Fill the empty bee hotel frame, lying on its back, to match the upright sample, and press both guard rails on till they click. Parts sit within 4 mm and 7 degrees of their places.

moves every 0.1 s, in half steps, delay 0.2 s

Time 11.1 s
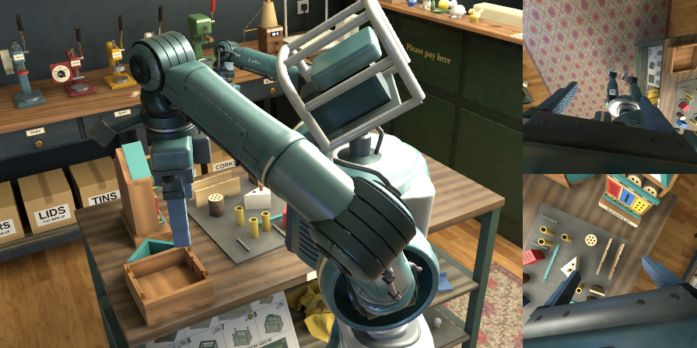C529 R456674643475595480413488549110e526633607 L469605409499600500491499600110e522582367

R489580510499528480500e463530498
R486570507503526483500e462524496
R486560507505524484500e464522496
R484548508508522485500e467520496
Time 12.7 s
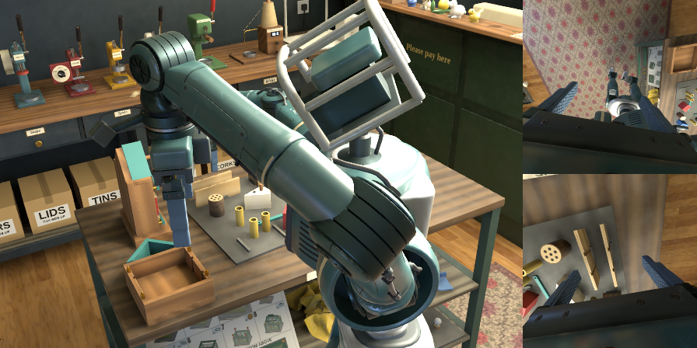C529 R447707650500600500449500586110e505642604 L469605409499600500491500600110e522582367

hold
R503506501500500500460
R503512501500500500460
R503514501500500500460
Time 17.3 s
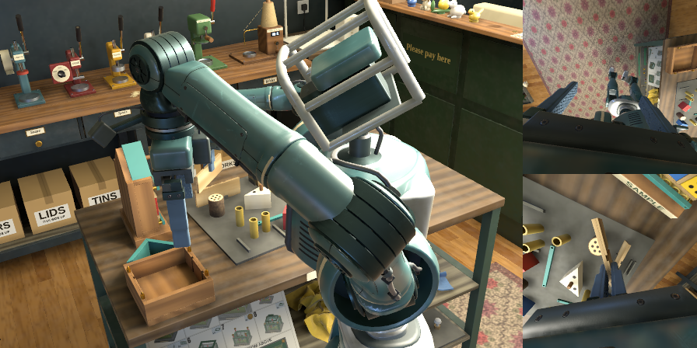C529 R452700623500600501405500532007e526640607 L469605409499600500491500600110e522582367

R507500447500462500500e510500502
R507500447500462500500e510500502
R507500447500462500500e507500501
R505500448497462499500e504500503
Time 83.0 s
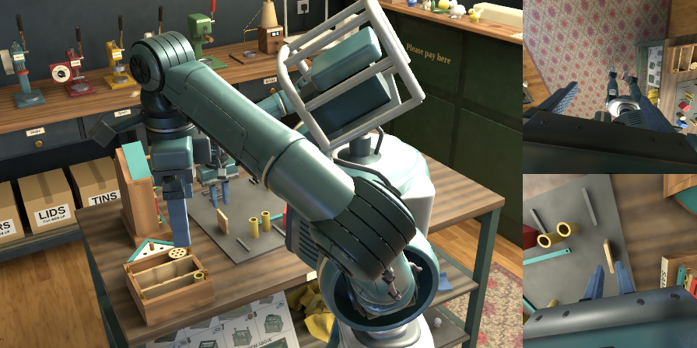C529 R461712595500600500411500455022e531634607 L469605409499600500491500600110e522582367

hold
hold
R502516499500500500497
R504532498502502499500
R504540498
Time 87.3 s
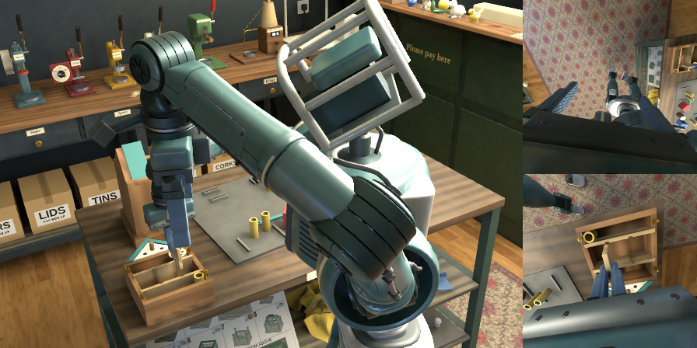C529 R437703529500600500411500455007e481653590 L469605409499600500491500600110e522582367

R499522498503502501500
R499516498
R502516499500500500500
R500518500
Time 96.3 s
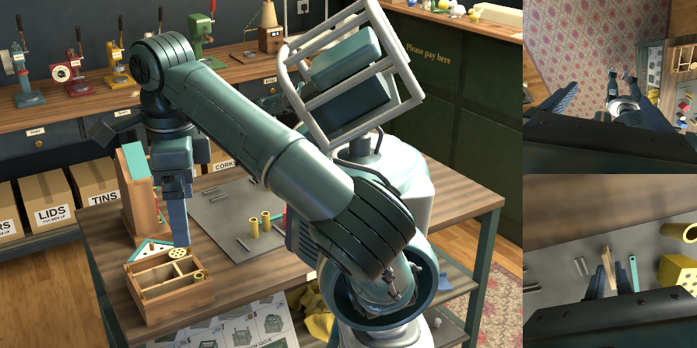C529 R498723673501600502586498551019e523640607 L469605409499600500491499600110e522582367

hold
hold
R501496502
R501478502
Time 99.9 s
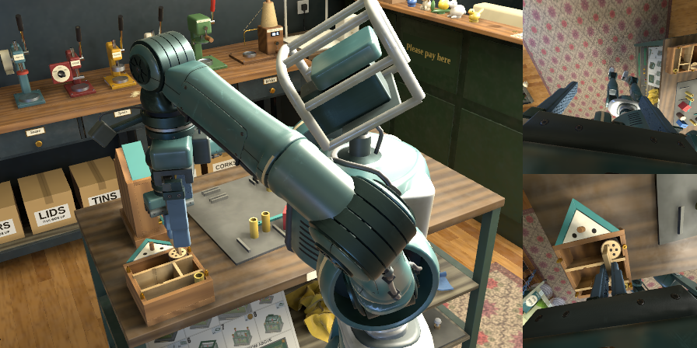C529 R432702535500600500589499546007e482658589 L469605409499600500491500600110e522582367

R477500449
R488500477
R496500493
R500500500
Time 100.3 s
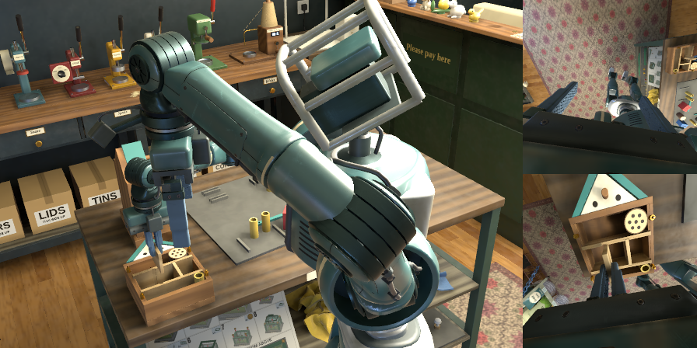C529 R426702523500600500589500545007e473661580 L469605409499600500491500600110e522582367

hold
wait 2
R500512500502500499500
R499524498502502499500
R499524498
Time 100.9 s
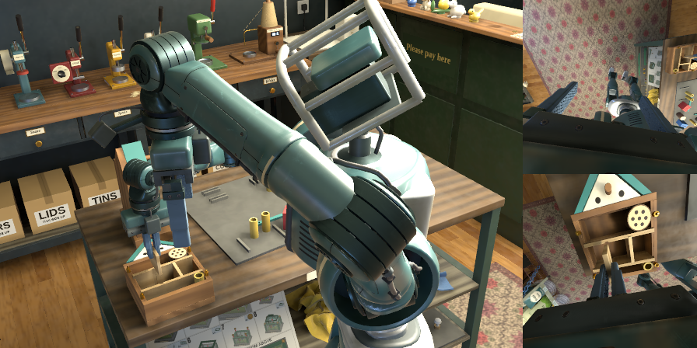C529 R426703523500600500589500545007e473661579 L469605409499600500491500600110e522582367

R498516501
R498514501
R500516500
R500512500
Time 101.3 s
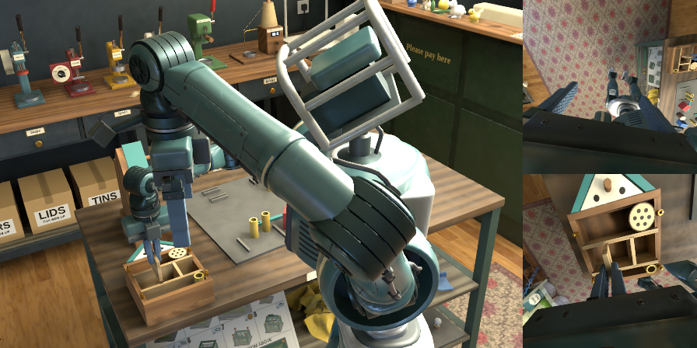C529 R426708523500600500589500545007e473663579 L469605409499600500491500600110e522582367

hold
R500500500
hold
R500502500
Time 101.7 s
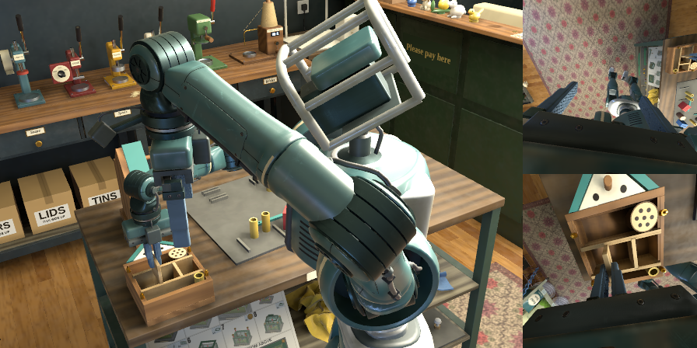C529 R426709523500600500589500545007e474663579 L469605409499600500491500600110e522582367

R500514500
R500530500
R500542500
R499546498
R499542498
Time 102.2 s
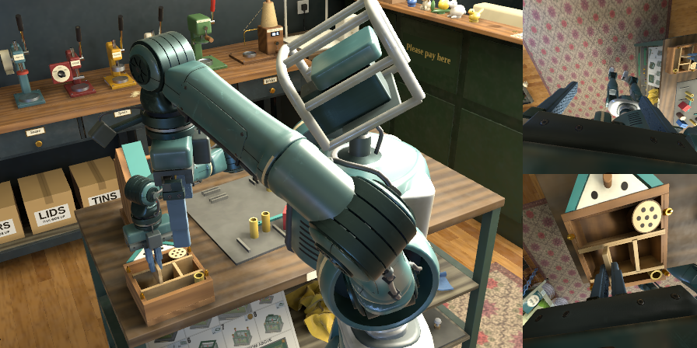C529 R426715523500600500589499545007e474665579 L469605409499600500491500600110e522582367

R500534500
R500520500
hold
hold
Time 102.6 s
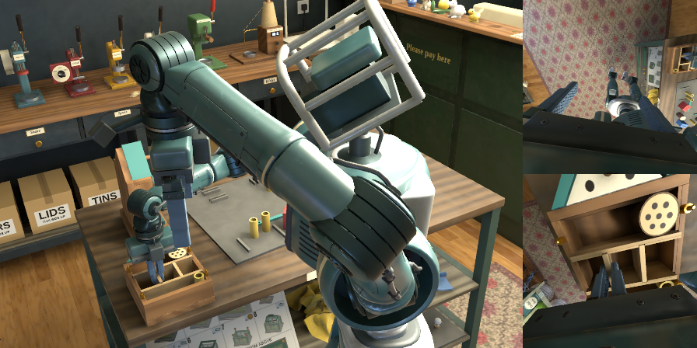C529 R426722523500600500589500545007e475668578 L469605409499600500491500600110e522582367

hold
hold
hold
R498498501
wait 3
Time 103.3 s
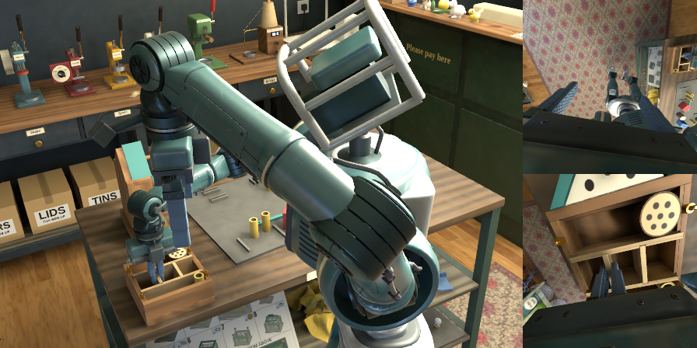C529 R426722523500600500589499545007e475668578 L469605409499600500491500600110e522582367

R500500500500500500510
R500500500500500500508
hold
hold
R500490500
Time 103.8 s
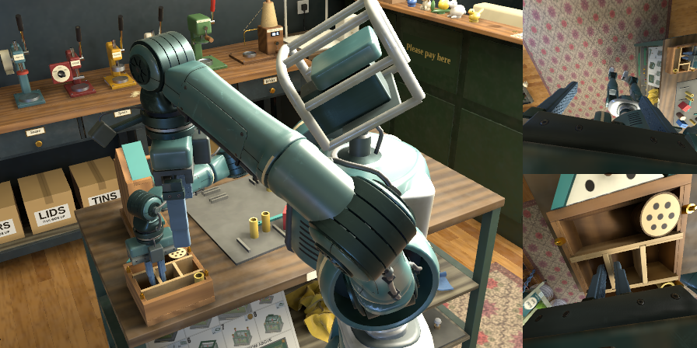C529 R426722523500600500589499545015e475668578 L469605409499600500491500600110e522582367

R500470500
R505450506500502500539
R513442518500504500500
R529452539500508500500
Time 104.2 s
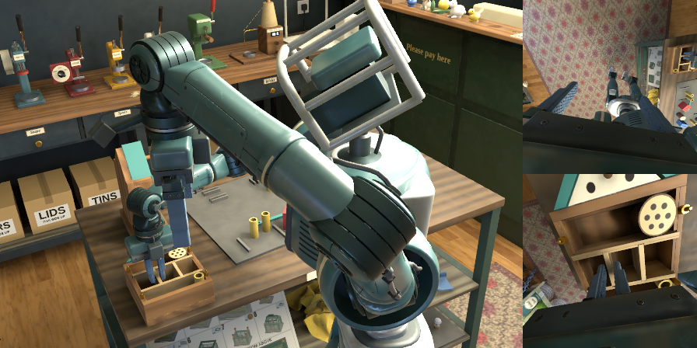C529 R426716523500600500590500544019e475666579 L469605409499600500491500600110e522582367

R544470561500514500500
R555488578500518500500
R560500584499518498500
R561504586499518498500
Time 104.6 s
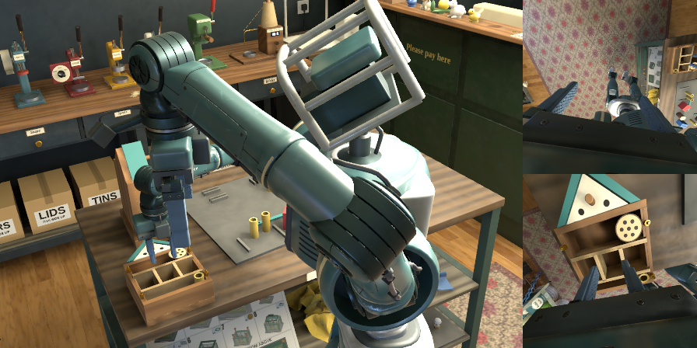C529 R435709536500600500593500536054e485661590 L469605409499600500491499600110e522582367

R562504588500520500500
R563504587500520500500
R563504585499520498500
R561504586499520498500
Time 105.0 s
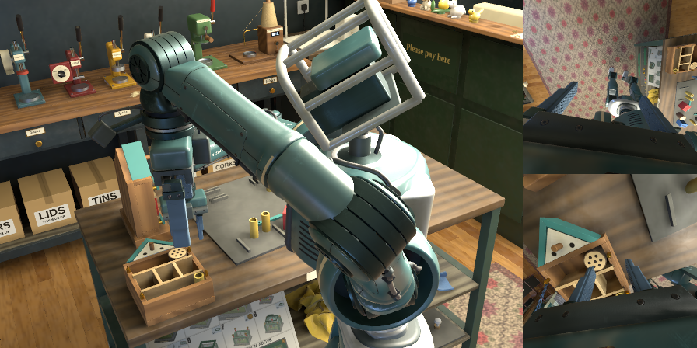C529 R447709552499600500597501523054e505650603 L469605409499600501491499600110e522582367

R560504584499518498500
R552502572499516498500
R538502555500512500500
R523502533500508500500e533476499
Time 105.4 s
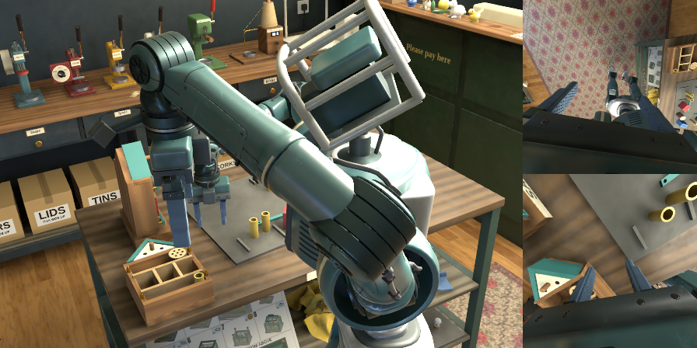C529 R461710572500600500600500508054e524634607 L469605409499600500491499600110e522582367

R509500513
hold
hold
hold
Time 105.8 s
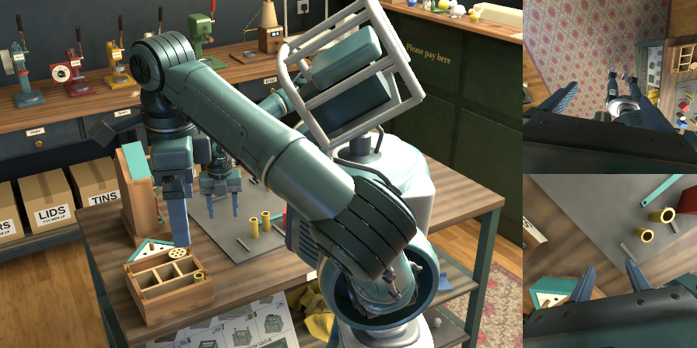C529 R464710577500600500600500505054e528631607 L469605409499600500491500600110e522582366

B498499500
B492497499
B483493499
B473489499
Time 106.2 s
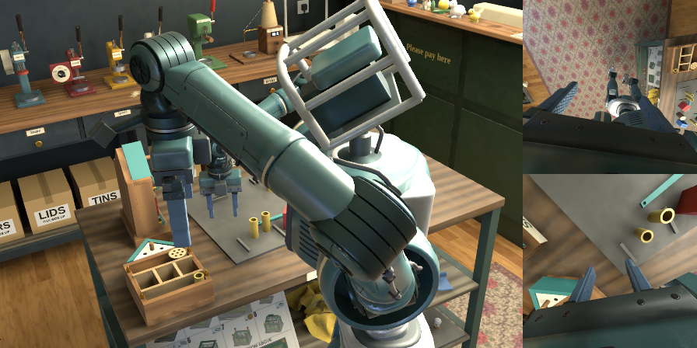C529 R465710577500600500600500505054e530631607 L469605410500600501491499600110e523582367

B465486499
B458484499
B451481499
B445479498
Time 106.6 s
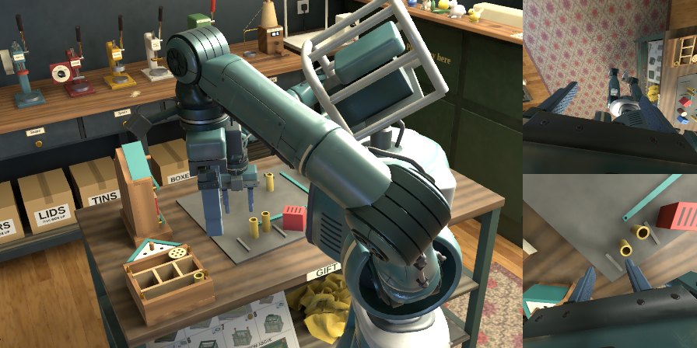C529 R480710584500600500600500504054e544631614 L483605417500600501491499600110e537582374

B441477498
B439476498
B437475498
B437475498
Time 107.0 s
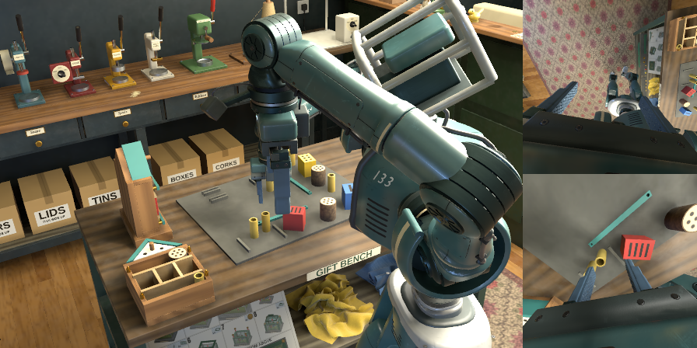C529 R508710599500600500600500504054e569631626 L511605431499600500492500600110e560582386

B438476498
B440477498
B443478498
B448479498
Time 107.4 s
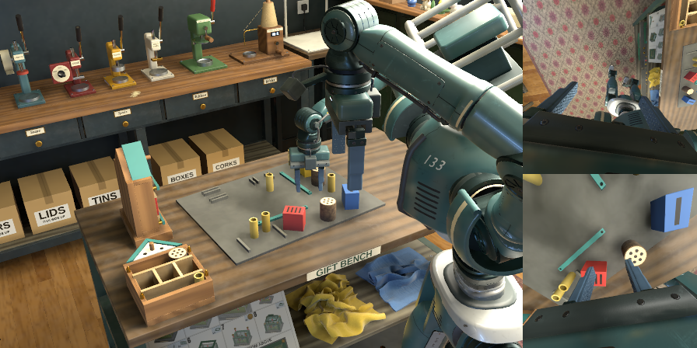C529 R535710611500600500600500503054e596631639 L537605444499600500492500600110e586582399

B454482498
B461485499
B469488499
B478491499
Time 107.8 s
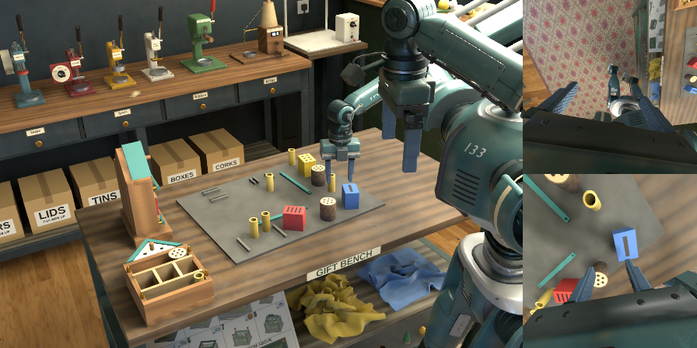C529 R552710620500600500600500503054e617631649 L554605453499600500493500600110e606582409

B486494500
hold
hold
hold
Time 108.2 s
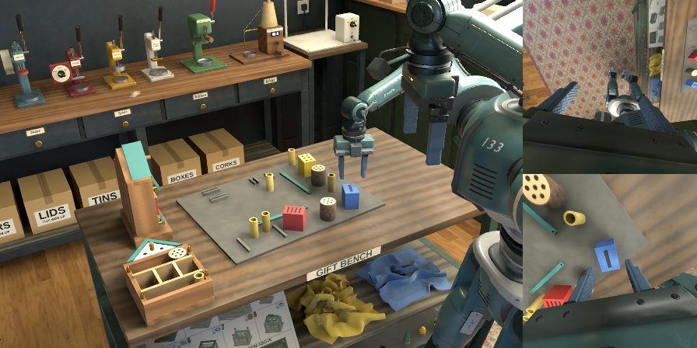C529 R559710623500600500600500503054e624631652 L560605456499600500493500600110e612582412

hold
hold
hold
hold
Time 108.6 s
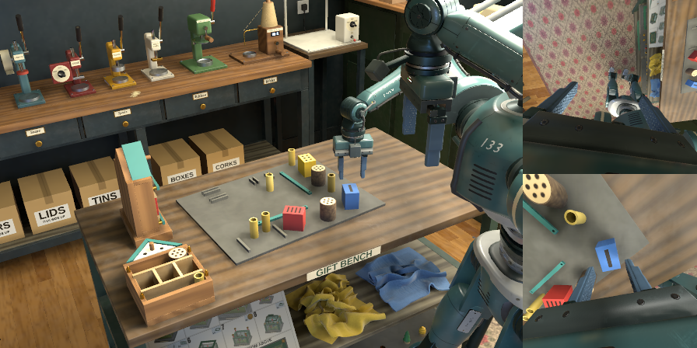C529 R559710623500600500600500503054e623631652 L560605456499600500493500600110e612582412

R500504500
R496524502
R494544501502500499500
R493552499
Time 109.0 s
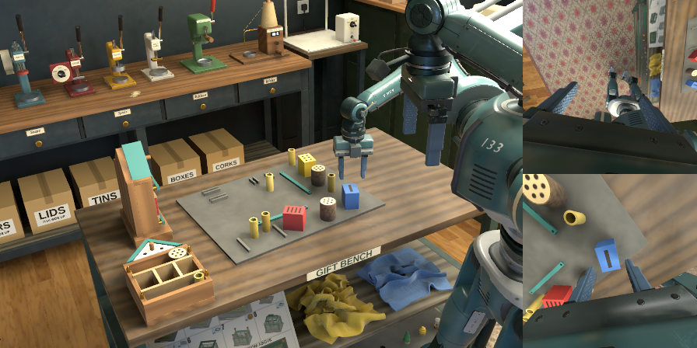C529 R558712623500600500600500503054e623631652 L560605456499600500493499600110e612582412

R496544500
R500526500
R500508500501498502500
hold
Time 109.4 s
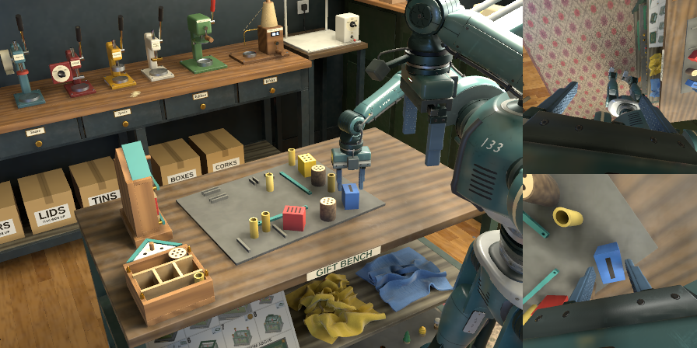C529 R558721623500600501600500503054e619635652 L560605456499600500493500600110e612582412

R500500500500500500460
R502500499500500500460
R502500499500500500460
R500500500500500500460
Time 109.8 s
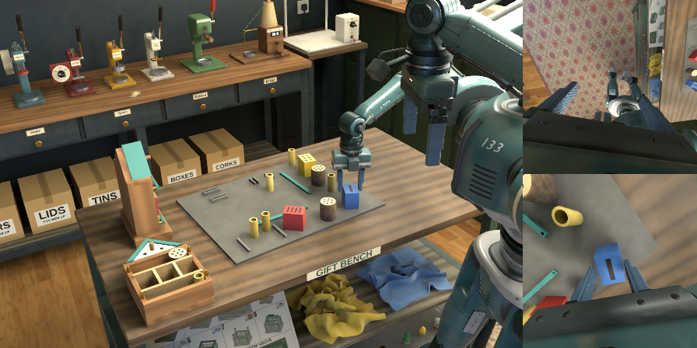C529 R558721623500600501600500504043e619635652 L560605456499600500493500600110e612582412

R500496500500500500490
R500478500500500500490
R500456500500500500490
R496438496
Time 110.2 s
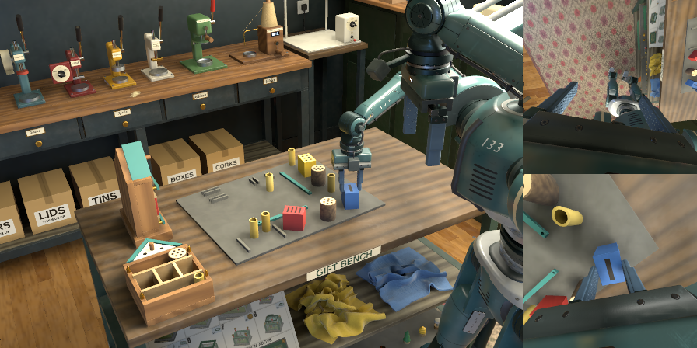C529 R558718623500600501600500504042e620634652 L560605456499600500493500600110e612582412

R490428489500498500500
R478426478500494500500
R464432464502492499500
R446452446500490500500
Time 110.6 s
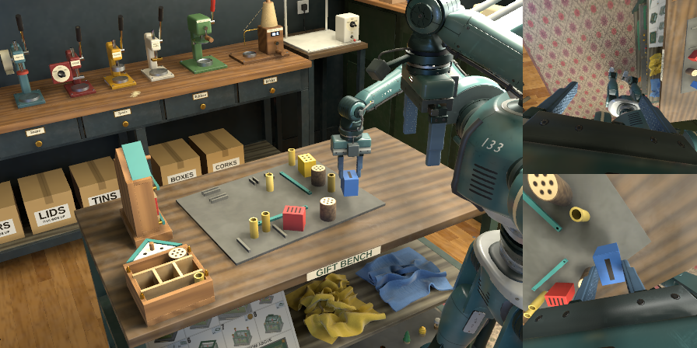C529 R554702620500600501600500506042e621633652 L560605456499600500493500600110e612582412

R434474435500488500500
R428490427500486500500
R424496424500486500500
R423500422500486500500e391556452
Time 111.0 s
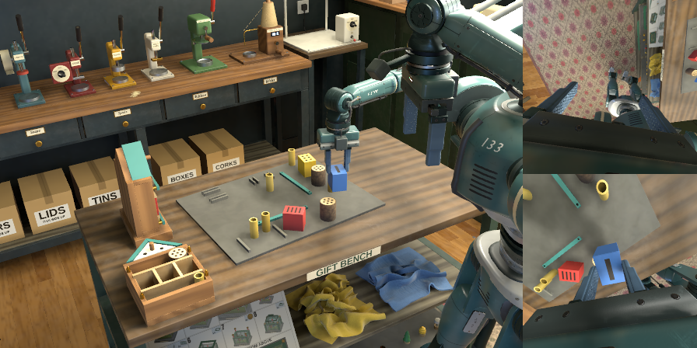C529 R542697607500600501599500514042e603646650 L560605456499600500493500600110e612582412

R425500421501486502500e399540445
R425500421501486502500
R425500421498486501500
R426500423498486501500
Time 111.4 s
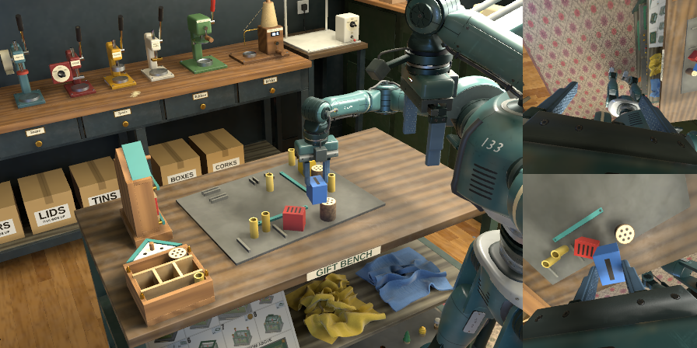C529 R523698588500600501597499525042e580657638 L560605456499600500493500600110e612582412

R424500424499486503500
R424500424501486502500
R425500421501486502500
R426500423499486503500
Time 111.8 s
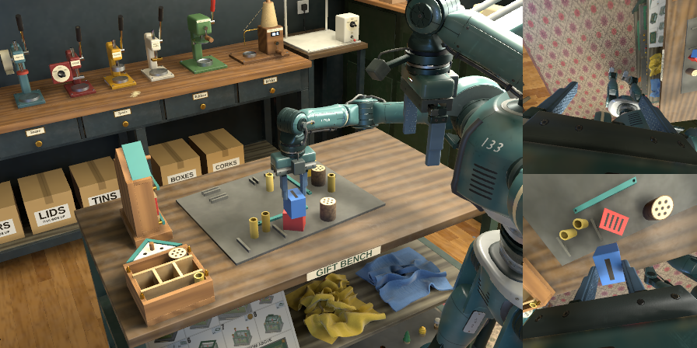C529 R507698571501600501593499536042e563659621 L560605456499600500493500600110e612582412

R428500428499488503500
R443502444498490501500
R461502462499492503500
R479500481499496503500
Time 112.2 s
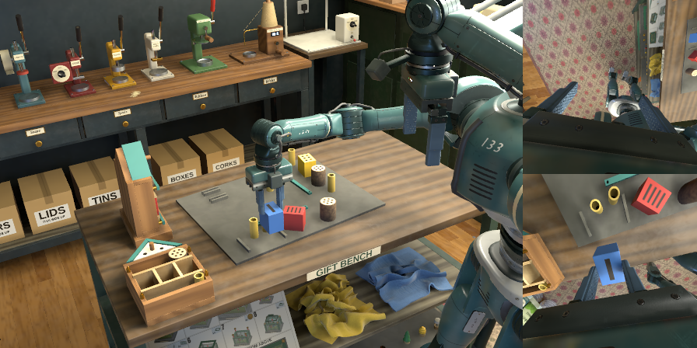C529 R493699557501600500590499544042e552657603 L559605456499600500493500600110e612582412

hold
hold
hold
hold
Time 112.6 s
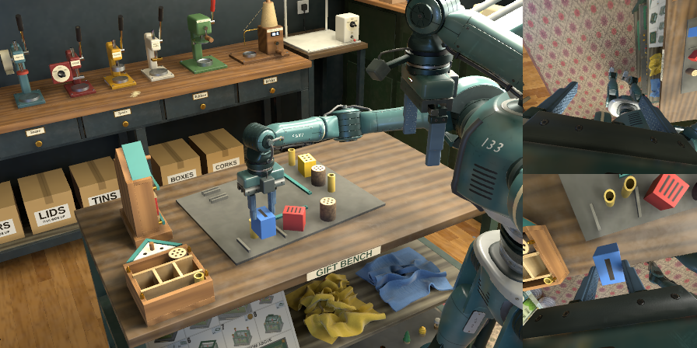C529 R491699556500600500590500545042e550656600 L560605456499600500493500600110e612582412

R500500500
R499500498
R497502499
hold
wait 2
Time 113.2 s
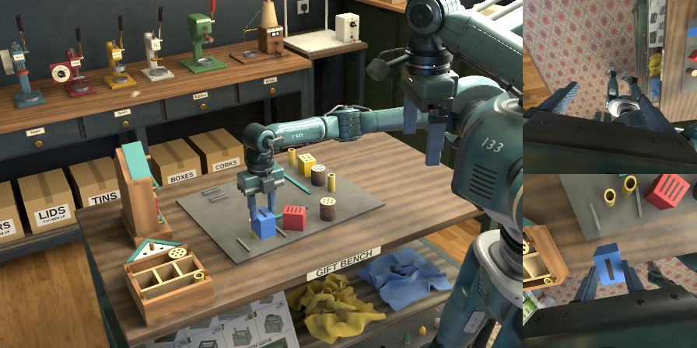C529 R491699556500600500590500544042e550656599 L560605456499600500493500600110e612582412

B503501500
B511504500
R499500498 B522509500
B534514500
B544517500
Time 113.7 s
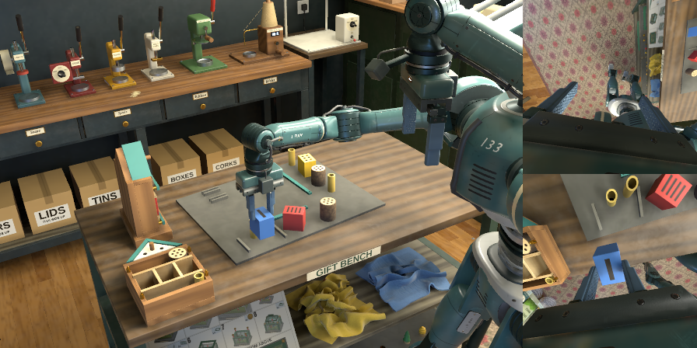C529 R487698554499600500590501544042e546656597 L556604454499600500493500600110e607582410

B551520501
B555522501
B558523500
B559523500
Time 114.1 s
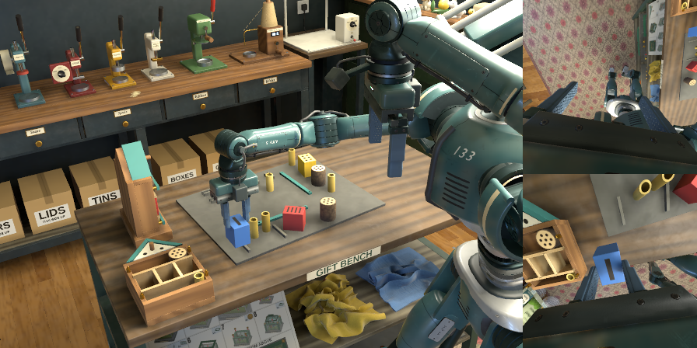C529 R469699545500600500590500545042e525656587 L538605445499600500493500600110e587582400

B557523501
B552521501
B544518500
B536514500
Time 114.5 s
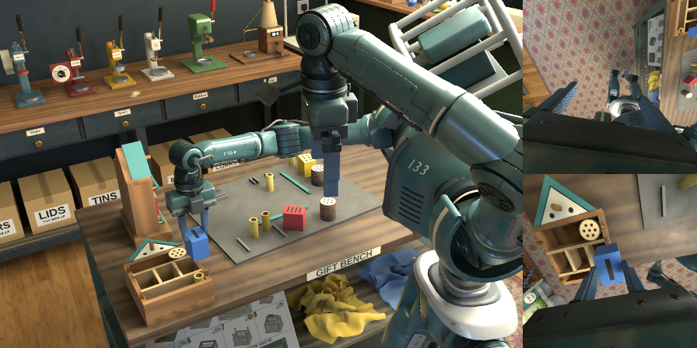C529 R441699531500600500589500545042e501656575 L510605432500600501493499600110e563582388

B526510500
B514505500
hold
hold
